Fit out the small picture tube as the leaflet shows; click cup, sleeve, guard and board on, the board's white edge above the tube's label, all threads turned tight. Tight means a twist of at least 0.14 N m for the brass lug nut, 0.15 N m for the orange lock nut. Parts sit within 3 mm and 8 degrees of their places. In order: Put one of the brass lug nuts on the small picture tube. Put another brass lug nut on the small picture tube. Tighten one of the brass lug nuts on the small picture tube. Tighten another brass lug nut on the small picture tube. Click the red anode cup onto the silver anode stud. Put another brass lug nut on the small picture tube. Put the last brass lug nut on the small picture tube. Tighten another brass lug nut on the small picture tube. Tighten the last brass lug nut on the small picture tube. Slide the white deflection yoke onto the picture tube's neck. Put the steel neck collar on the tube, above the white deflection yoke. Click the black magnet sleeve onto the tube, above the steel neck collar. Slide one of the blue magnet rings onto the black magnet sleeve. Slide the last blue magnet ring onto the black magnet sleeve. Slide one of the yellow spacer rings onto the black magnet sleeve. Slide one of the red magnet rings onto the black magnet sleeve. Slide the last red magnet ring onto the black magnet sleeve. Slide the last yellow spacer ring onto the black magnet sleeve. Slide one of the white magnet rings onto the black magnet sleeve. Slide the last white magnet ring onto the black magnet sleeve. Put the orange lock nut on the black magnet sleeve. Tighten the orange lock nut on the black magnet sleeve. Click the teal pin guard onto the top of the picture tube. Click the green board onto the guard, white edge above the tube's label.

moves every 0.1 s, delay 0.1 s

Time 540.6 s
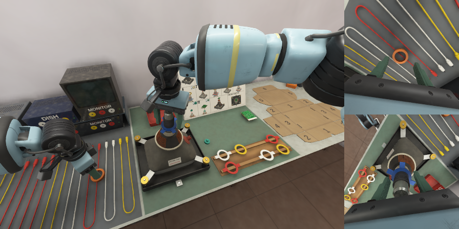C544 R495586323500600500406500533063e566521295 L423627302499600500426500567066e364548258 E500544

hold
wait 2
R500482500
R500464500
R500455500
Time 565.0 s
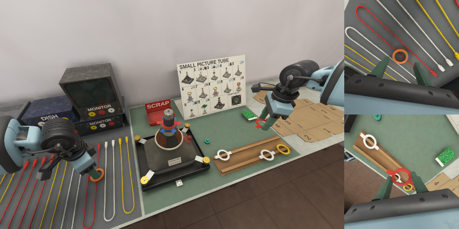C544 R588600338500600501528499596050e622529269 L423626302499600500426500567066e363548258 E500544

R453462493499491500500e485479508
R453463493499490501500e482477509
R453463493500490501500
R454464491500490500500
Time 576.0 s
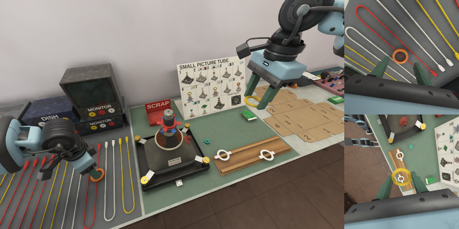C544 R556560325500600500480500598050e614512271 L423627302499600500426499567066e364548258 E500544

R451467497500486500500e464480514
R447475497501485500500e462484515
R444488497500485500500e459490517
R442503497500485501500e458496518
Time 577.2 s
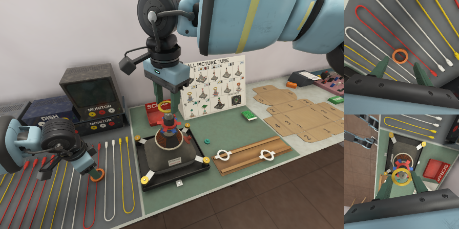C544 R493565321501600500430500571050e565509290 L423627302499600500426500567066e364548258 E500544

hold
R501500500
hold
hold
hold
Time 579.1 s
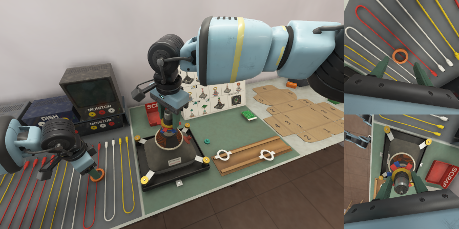C544 R495583323500600500430500571050e566519294 L423627302499600500426500567066e364548258 E500544

hold
hold
hold
hold
R500481500
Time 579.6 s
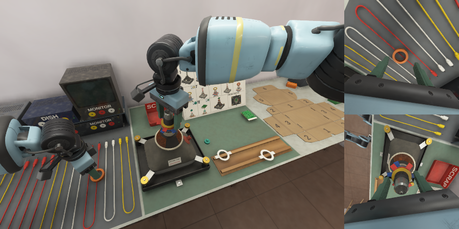C544 R495583323501600500430501571063e566519294 L423627302499600500426500567066e364548258 E500544

R501463500500499500500e501481493
R505454500500498500500e503477491
R512456500500497500500e509480491
R533467500500495500500e529486490
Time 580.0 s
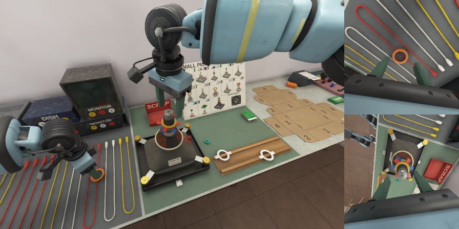C544 R496567323501600500428500570063e566512292 L423627302499600500426500567066e364548258 E500544

R552485500500494500500e547494489
R555513499500493500500
R548536499500493500500
R539550499499493500500
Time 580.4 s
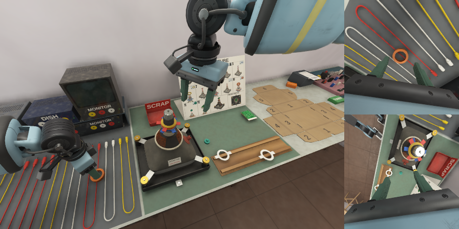C544 R517566323500600501422500562063e583510287 L423626302499600500426499567066e363548258 E500544

R535554500500493500500
R534555499500494500500e528524495
R534556499500494499500
R534556499500494500500
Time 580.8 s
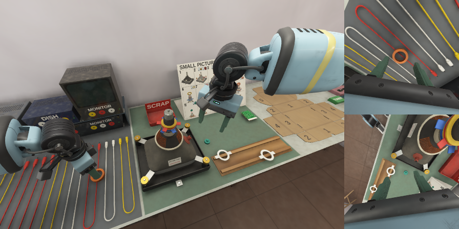C544 R533589323500600500416500554063e598522286 L423627302499600500426500567066e364548258 E500544

R533556499500493500500
R533554500500493500500
R532552499500494500500e516522492
R527544499500495500500e514518492
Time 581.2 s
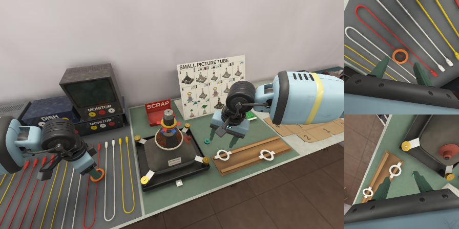C544 R547614322500600500411500545063e608535282 L423627302499600500426500567066e364548258 E500544

R520532500501496500500e508515495
R511518500
hold
hold
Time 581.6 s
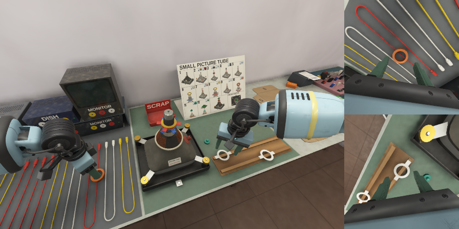C544 R555626322500600500409500541063e612541280 L423627302499600500426499567066e364548258 E500544

hold
hold
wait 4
R500512500
R499523500499500500500
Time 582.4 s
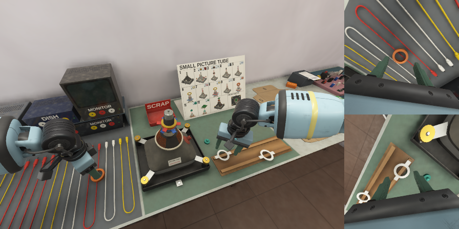C544 R555626322500600501409500541063e613541280 L423627302499600500426500567066e364548258 E500544

R499525500
R500519501
R500510500
R500503499
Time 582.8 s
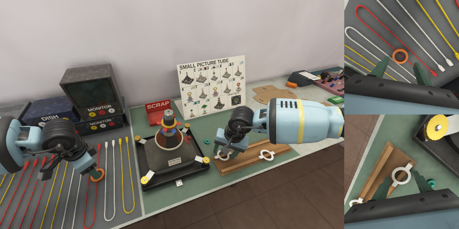C544 R554635322500600500409500541063e611546281 L423627302499600500426500567066e364548258 E500544

hold
hold
R500500500500500500475
hold
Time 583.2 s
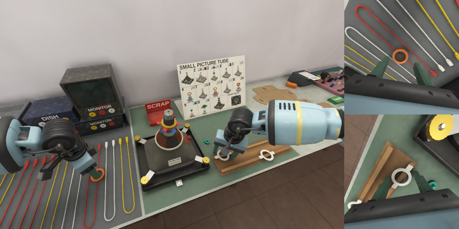C544 R554636322500600500409500541063e610546282 L423627302499600500426500567066e364548258 E500544

hold
hold
hold
hold
R499480500
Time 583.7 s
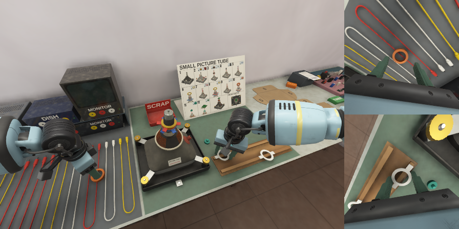C544 R554636322500600500409500541050e610546281 L423627302499600500426500567066e364548258 E500544

R496460500500499500500
R486447500500498500500e499474500
R476445499500497500500e490470505
R471443499500497500500
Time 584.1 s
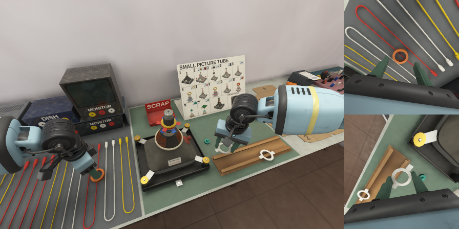C544 R550618322500600500408500539050e611539281 L423627302499600500426500567066e364548258 E500544

R470443499499497500500
R471443499499497500500
R471443500500498500500
R470444500500498500500e477471505
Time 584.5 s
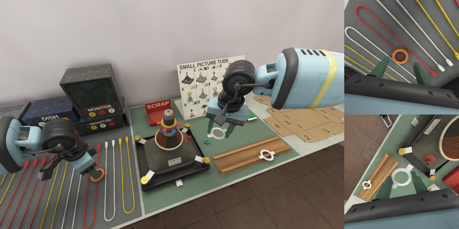C544 R537593322500600500406500535050e605527283 L423627302499600500426500567066e364548258 E500544

R470444499500497500500e474470504
R470443499500497500500e473472503
R470444499500497500500e471473502
R465449499500497500500
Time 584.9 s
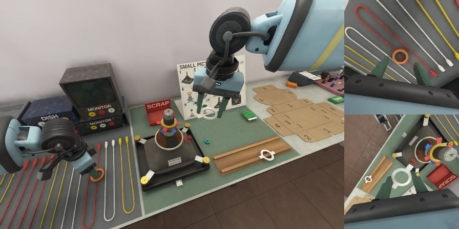C544 R524568321500600500405500531050e594515285 L423627302499600500426500567066e364548258 E500544

R459461499500496500500
R453489499500496500500
R450516499500497500500
R458528499500498500500
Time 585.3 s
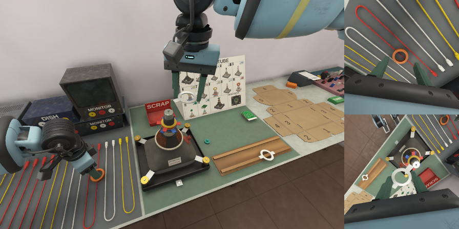C544 R505557321501600500403501526050e578507288 L423627302499600500426499567066e364548258 E500544

R470524500e476508506
R485514500
hold
hold
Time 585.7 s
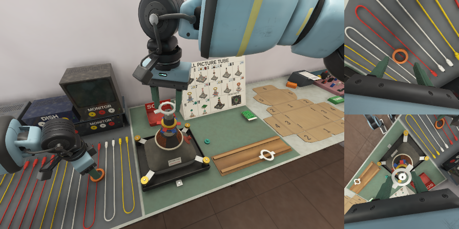C544 R494565320501600500403501525050e566511291 L423627302499600500426500567066e364548258 E500544

hold
hold
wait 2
R501511505500499500500
R502521510
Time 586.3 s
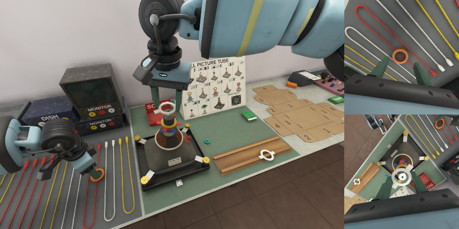C544 R494565320500600500403500525050e566511291 L423627302499600500426500567066e364548258 E500544

R502525508
R501523503
R500521500
R500519499
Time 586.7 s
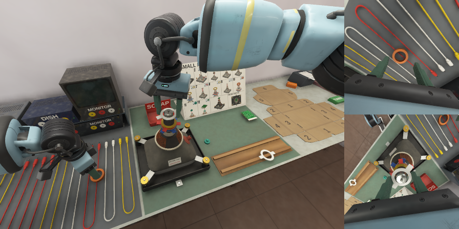C544 R495575323500600500403501524050e566516293 L423627302499600500426500567066e364548258 E500544

R500516500
R500512500
R500507500
hold
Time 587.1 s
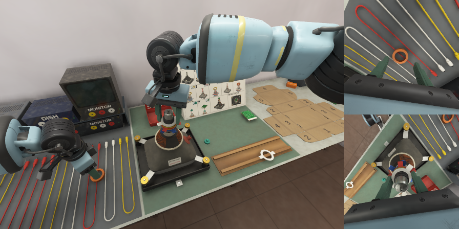C544 R495582323501600500403501524050e566520294 L423627302499600500426500567066e364548258 E500544

hold
R500501500500500500513
R500500500
hold
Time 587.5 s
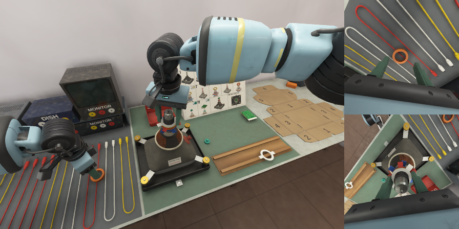C544 R495582323500600500403500524054e566520294 L423627302499600500426500567066e364548258 E500544

hold
hold
hold
R500482500e499490497
R501465500e499481494
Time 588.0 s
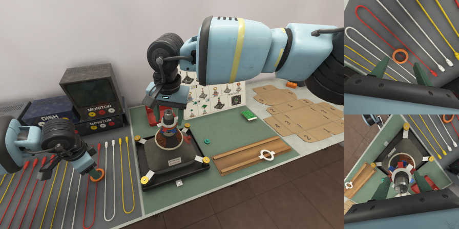C544 R495581323500600500403500524063e566520294 L423627302499600500426500567066e364548258 E500544

R504457499e502478492
R512459500e508481492
R532469500500501500500e529486490
R552482500500503500500e546493489
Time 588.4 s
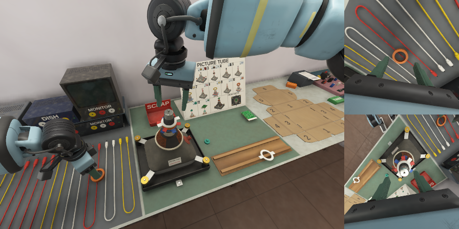C544 R499564323500600500403500524063e568512291 L423627302499600500426500567066e364548258 E500544

R562493500e554498486
R563500499500502500500
R560511499500503500500
R556522499
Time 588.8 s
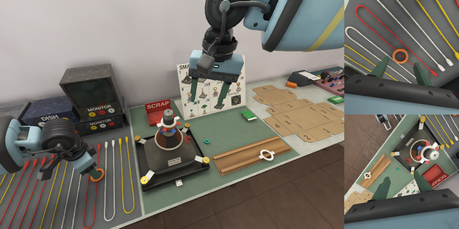C544 R525561323500600501404499528063e590510285 L423627302499600500426500567066e364548258 E500544

R552532500499502499500e541519484
R548539500499503499500e536520484
R546542499500503500500e535522482
R546542499500502500500e531522482
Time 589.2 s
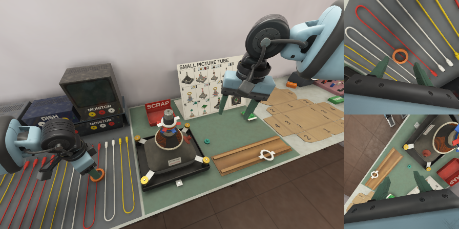C544 R548576323500600500405500532063e609519278 L423627302499600500426500567066e364548258 E500544

R547541500500502500500
R546541500500502500500
R546542499500503499500
R546542499500503499500
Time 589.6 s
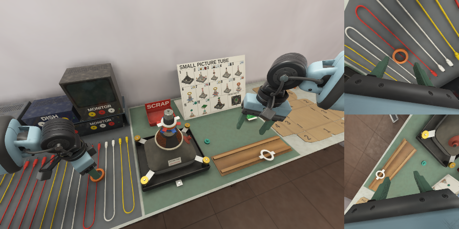C544 R568594322500600500406500534063e622529269 L423626302499600500426500567066e364548258 E500544

R546541500500502500500e518516480
R546541500500502500500
R545540500500502500500
R543540499500502500500
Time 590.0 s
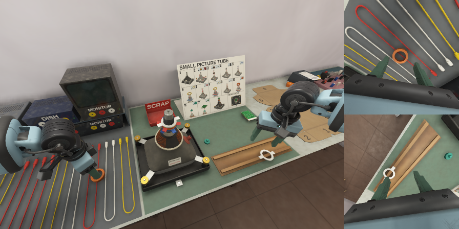C544 R588613322500600500407500538063e630537261 L423627302499600500426500567066e364548258 E500544

R536532500501502500500
R527523500
R514512500500501499500
R504504500
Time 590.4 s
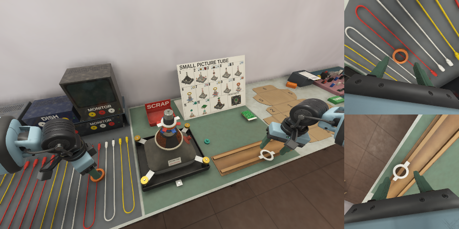C544 R603626322500600500408500540063e633543256 L423627302499600500426500567066e364548258 E500544

hold
hold
hold
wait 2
R499511500
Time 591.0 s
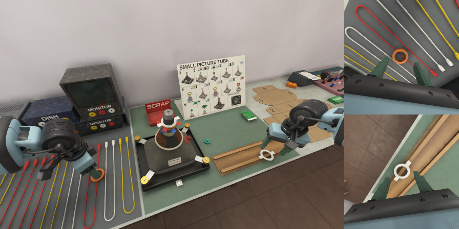C544 R603626322500600500408500540063e633544256 L423627302499600500426500567066e364548258 E500544

R499522500501501500500
R500524500
R500519501
R500511500
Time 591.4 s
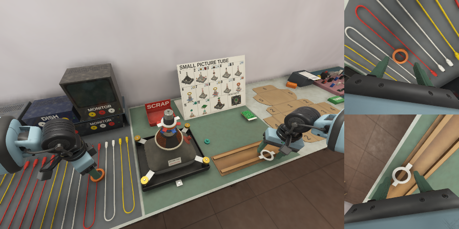C544 R603634322500600500409500541063e632546257 L423627302499600500426500567066e364548258 E500544

Re499498502
hold
hold
hold
